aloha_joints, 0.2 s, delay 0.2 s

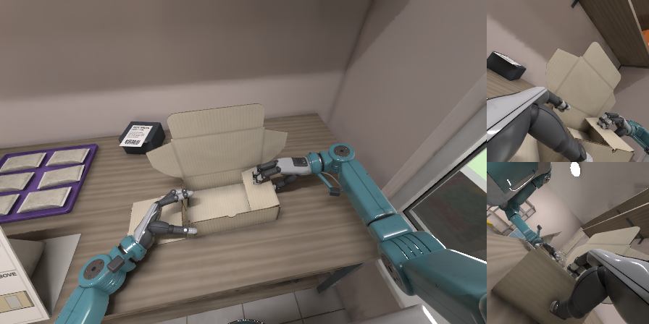R joints 29 22 -8 73 102 -83 -86, 486 -150 64, 8 66 -74, 9 74 67, 52, tips 15 13 124, 21 80 126, 4 80 125. L joints -1 18 -14 98 114 -35 -22, 433 70 74, 7 -99 -11, -98 -4 -19, 89, tips 15 7 125, 21 -94 127, 6 -99 125. Torso joints 302. Base. Head -11 48. Camera 147 -16 556, 66 -13 -74, -20 -98 0
[-0.010, 0.313, -0.240, 1.711, 1.982, -0.608, -0.382, 0.92, 0.015, 0.007, 0.125, 0.021, -0.094, 0.127, 0.006, -0.099, 0.125, 0.515, 0.389, -0.146, 1.268, 1.784, -1.453, -1.494, 0.54, 0.015, 0.013, 0.124, 0.021, 0.080, 0.126, 0.004, 0.080, 0.125, 0.302, 0.000, 0.000, 0.000, -0.199, 0.834]

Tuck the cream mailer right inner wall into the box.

[-0.007, 0.315, -0.243, 1.707, 1.982, -0.606, -0.371, 0.93, 0.015, 0.006, 0.125, 0.021, -0.099, 0.125, 0.004, -0.099, 0.125, 0.511, 0.403, -0.166, 1.311, 1.740, -1.426, -1.451, 0.42, 0.016, 0.021, 0.123, 0.021, 0.075, 0.125, 0.004, 0.077, 0.125, 0.302, 0.000, 0.000, 0.000, -0.198, 0.834]
